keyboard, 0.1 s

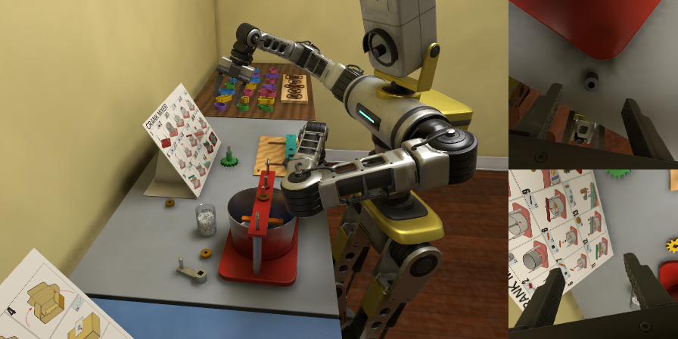R -94 406 1143, -36 93 -9, 93 35 -14, 64. L 168 631 898, -1 100 0, -24 0 97, 64. Base. Camera 705, 0 52 86, 100 0 0

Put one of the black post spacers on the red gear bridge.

L> d1 f11 x26
